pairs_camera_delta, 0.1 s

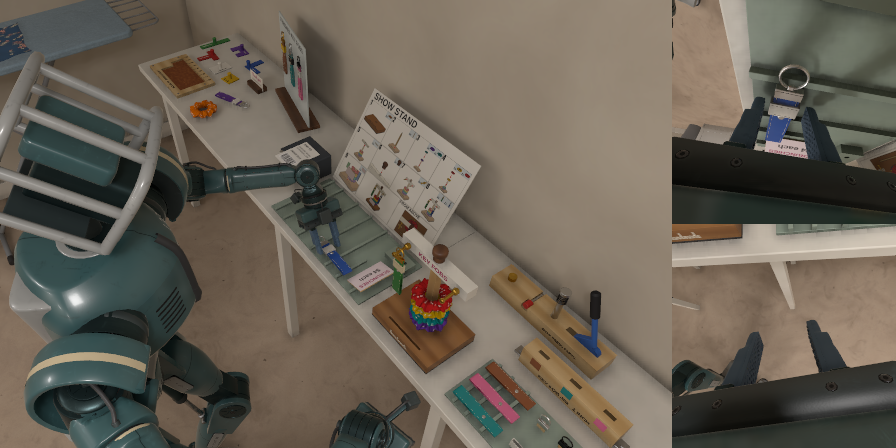R 113 402 1080, 34 31 89, 74 50 -46, 50. L -21 58 1495, 25 90 36, 86 -38 35, 43. Base. Camera 1932, -1 -69 -72

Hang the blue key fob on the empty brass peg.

R: position x=+0 y=+0 z=+0 | L: position x=-1 y=+0 z=+0 rotation rx=+0.1 ry=+0.0 rz=+0.0 grip=-40 | base forward=+0 left=+0 turn_left=+0.0
